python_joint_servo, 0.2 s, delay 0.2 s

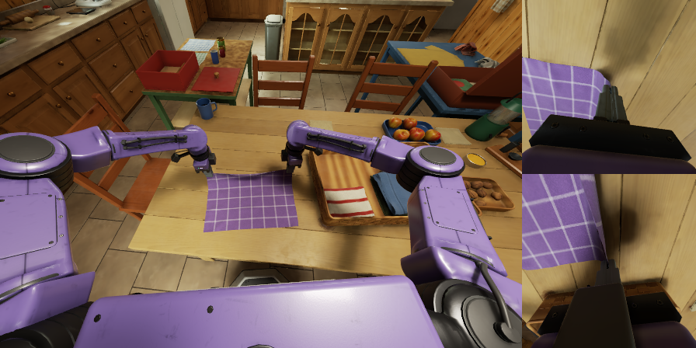R joints 85 35 78 84 -67 -90 -13, 556 -157 76, 1 0 -100, 100 0 1, 2. L joints 106 31 49 86 -53 -69 -26, 556 189 75, 1 0 -100, 100 0 1, 2. Torso joints 740. Base. Camera 122 -4 684, 57 -4 -82, -6 -100 0
right.servo_j([1.491, 0.604, 1.369, 1.471, -1.162, -1.564, -0.227])
right.gripper.move(0.002)
left.servo_j([1.842, 0.537, 0.855, 1.494, -0.926, -1.211, -0.451])
left.gripper.move(0.002)
torso.move(0.740)
base.move(0.000, 0.000, 0.000)

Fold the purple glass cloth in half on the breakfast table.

right.servo_j([1.573, 0.738, 1.327, 1.768, -1.234, -1.542, -0.064])
right.gripper.move(0.001)
left.servo_j([2.002, 0.644, 0.782, 1.794, -1.075, -1.137, -0.285])
